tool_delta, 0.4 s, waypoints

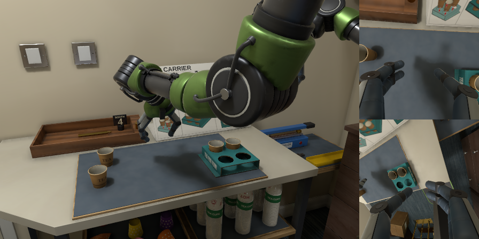R 305 193 773, -20 98 1, 98 20 1, 26, tips 0 -22 146, 12 21 146, -12 21 146. L -71 329 734, -10 92 38, 97 0 25, 60, tips 0 39 146, 12 -38 147, -12 -38 147. Base. Camera 1257, -1 36 93, 100 2 0

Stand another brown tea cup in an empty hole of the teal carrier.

R500499500t500500500i500500500m500500500 L518333525523501448501t500500500i500500500m500500500
